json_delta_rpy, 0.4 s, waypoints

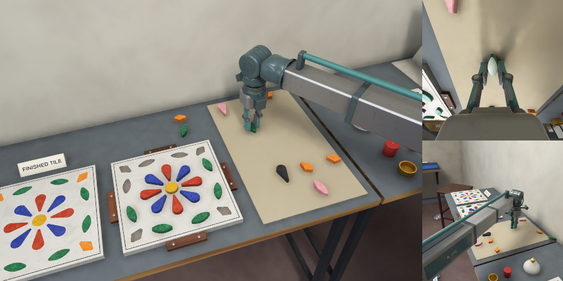R 768 305 27, 0 0 -100, -6 -100 0, 20. Base. Camera 69 776 780, 65 -30 -70, -46 -89 -4

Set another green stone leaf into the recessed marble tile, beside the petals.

{"arm": {"position": {"x": -0.3, "y": 12.2, "z": 29.6}, "rotation": {"roll": -0.3, "pitch": 0.1, "yaw": 0.4}, "grip": 0.11}, "base": {"forward": -0.1, "left": -0.7, "turn_left": 0.0}}
